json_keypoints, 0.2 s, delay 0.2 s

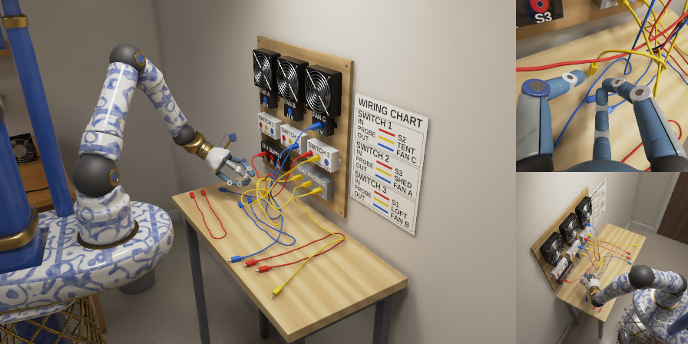R 493 191 85, 69 -47 -55, -65 -74 -17, 18, tips 0 -34 147, 8 4 147, -7 4 147. Base. Camera 179 -1123 771, 23 87 -44, 96 -28 -4
{"arm": {"points": [410.8, 248.4, 150.7, 505.4, 205.5, 87.7, 480.8, 177.4, 81.4], "thumb": [0.0, -34.0, 146.8], "index": [7.7, 4.4, 146.6], "middle": [-7.1, 3.8, 146.9]}, "base": [0.0, 0.0, 0.000]}

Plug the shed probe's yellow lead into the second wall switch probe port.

{"arm": {"points": [423.8, 236.4, 133.3, 521.1, 196.2, 72.6, 497.7, 167.0, 66.3], "thumb": [0.0, -34.0, 146.7], "index": [7.3, 4.3, 146.4], "middle": [-6.5, 4.1, 146.7]}}
